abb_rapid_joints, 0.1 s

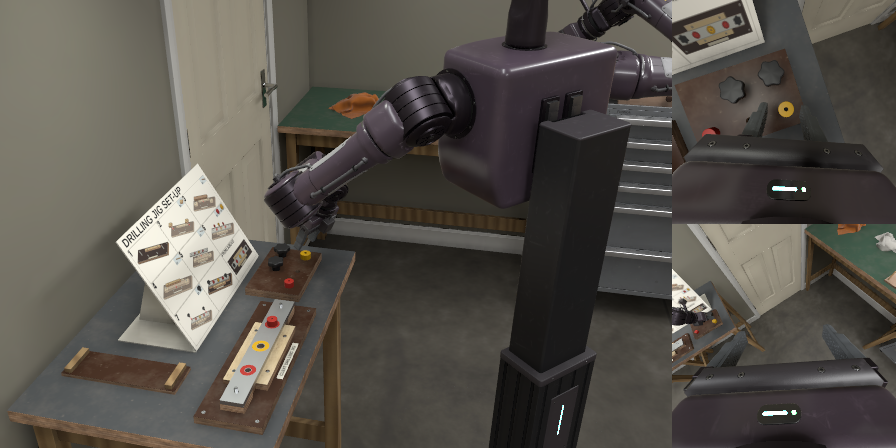R joints 96 128 -61 134 -65 27 -81, 362 -413 516, 71 24 -66, 26 -96 -7, 110. L joints 38 37 -61 86 -49 -57 -58, 545 198 78, 41 15 -90, 35 -94 0, 46. Torso joints 921. Base. Camera -833 950 968, 75 -46 -47, -53 -85 -1
T_ROB_R: MoveAbsJ [96.1,128.2,-61.0,133.9,-65.0,26.8,-81.0], vmax, fine, tool0;
T_ROB_R: g_MoveTo 110.0;
T_ROB_L: MoveAbsJ [37.5,37.4,-61.2,85.9,-48.7,-56.7,-57.7], vmax, fine, tool0;
T_ROB_L: g_MoveTo 46.2;
Set_torso [920.9];
Set_base [0.0,0.0,0.0];

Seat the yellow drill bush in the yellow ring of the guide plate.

T_ROB_L: MoveAbsJ [38.1,36.4,-61.9,84.4,-47.9,-56.4,-58.6], vmax, fine, tool0;
